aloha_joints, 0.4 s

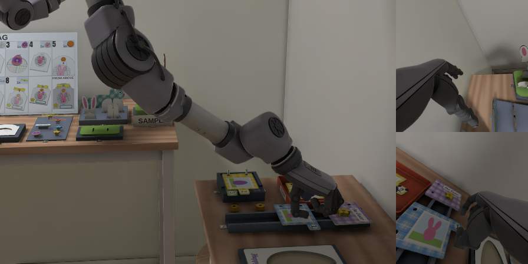R joints -12 34 61 -3 -25 64, 326 -640 39, 4 -4 -100, 68 -73 6, 16, tips 16 24 108, 23 68 110, 5 44 74, -11 40 66, -27 37 59. L joints 23 23 88 24 -74 -1, 593 425 282, 0 0 -100, -100 0 0, 96, tips 15 12 123, 26 -105 124, 5 -106 125, -16 -106 122, -40 -102 103. Torso joints 731. Base. Camera -656 -1325 609, 65 69 -31, 73 -68 0
[0.399, 0.409, 1.531, 0.412, -1.287, -0.016, 1.00, 0.015, 0.012, 0.123, 0.026, -0.105, 0.124, 0.005, -0.106, 0.125, -0.016, -0.106, 0.122, -0.040, -0.102, 0.103, -0.214, 0.598, 1.062, -0.056, -0.429, 1.122, 0.17, 0.016, 0.024, 0.108, 0.023, 0.068, 0.110, 0.005, 0.044, 0.074, -0.011, 0.040, 0.066, -0.027, 0.037, 0.059, 0.731, 0.000, 0.000, 0.000]

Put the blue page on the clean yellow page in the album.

[0.399, 0.409, 1.531, 0.413, -1.288, -0.017, 1.00, 0.015, 0.012, 0.123, 0.026, -0.105, 0.124, 0.005, -0.106, 0.125, -0.016, -0.106, 0.122, -0.040, -0.102, 0.103, -0.204, 0.589, 1.043, -0.072, -0.422, 1.131, 0.17, 0.016, 0.024, 0.108, 0.023, 0.068, 0.110, 0.005, 0.044, 0.074, -0.011, 0.040, 0.066, -0.027, 0.038, 0.059, 0.731, 0.000, 0.000, 0.000]
